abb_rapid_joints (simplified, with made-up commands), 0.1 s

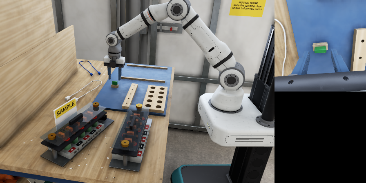R joints 21 39 86 0 55 -100, 627 -221 74, 0 0 -100, -98 20 0, 46. Torso joints 441. Camera 550 1066 667, -4 -88 -47, -100 3 2
MoveAbsJ [21.3,39.3,85.5,-0.1,55.1,-99.9], v10, fine, tool0;
g_MoveTo 46.2;
Set_torso [441.4];

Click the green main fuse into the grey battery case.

MoveAbsJ [21.2,40.5,86.4,-0.1,53.0,-99.8], v150, fine, tool0;
